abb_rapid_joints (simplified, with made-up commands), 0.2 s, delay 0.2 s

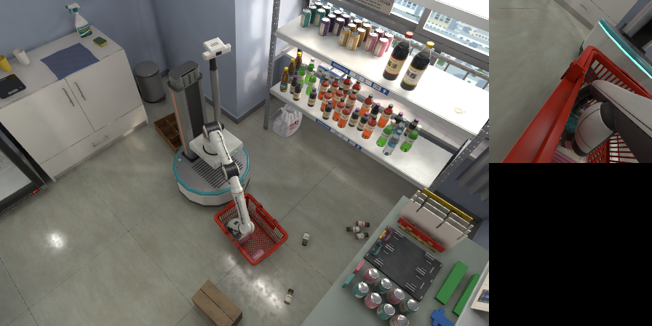R joints 23 88 55 -33 80 146, 530 -260 84, 9 -1 -100, -99 9 -9, 53, tips 21 35 174, 34 108 178, 9 112 178, -14 57 94, -30 55 85. Torso joints 97. Base. Camera 1250 -913 2333, -41 43 -81, 72 70 1
MoveAbsJ [23.1,88.0,55.2,-33.0,80.2,146.1], v10, fine, tool0;
g_MoveTo 53.3;
Set_thumb [20.8,35.4,174.4];
Set_index [33.7,107.7,177.8];
Set_middle [9.1,112.3,177.7];
Set_ring [-14.3,57.1,94.0];
Set_little [-30.5,55.3,84.7];
Set_torso [96.9];
Set_base [0.0,0.0,0.0];

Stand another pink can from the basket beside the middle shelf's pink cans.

MoveAbsJ [22.6,94.5,45.1,-34.5,85.3,143.5], v300, fine, tool0;
g_MoveTo 62.8;
Set_thumb [21.4,27.4,176.9];
Set_index [33.6,107.5,177.8];
Set_middle [9.1,111.4,177.6];
Set_ring [-14.4,57.1,94.0];
Set_little [-30.1,55.3,84.7];
Set_torso [94.6];
Set_base [0.2,-0.2,0.0];
